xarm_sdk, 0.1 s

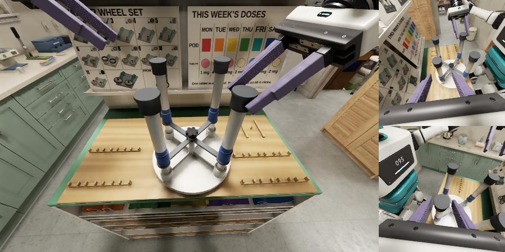R 379 -123 352, -13 71 -70, 98 18 0, 64. L 542 180 421, 0 -72 -70, -100 -1 0, 64. Base. Head -3 44. Camera 152 -4 493, 72 -3 -69, -5 -100 0
right.set_servo_cartesian([379.2, -122.5, 351.9, 180.0, -45.9, 100.6])
right.set_gripper_position(428)
left.set_servo_cartesian([542.0, 179.8, 421.1, 179.9, -45.9, -89.5])
left.set_gripper_position(428)
base.move(0.0, 0.0, 0.0)
head.move(-2.8, 43.9)

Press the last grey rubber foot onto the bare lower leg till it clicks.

right.set_servo_cartesian([382.4, -139.7, 366.9, 180.0, -45.9, 100.6])
left.set_servo_cartesian([542.0, 179.8, 421.0, 179.9, -45.9, -89.5])
base.move(-0.2, 0.0, 0.0)
head.move(-2.9, 43.7)
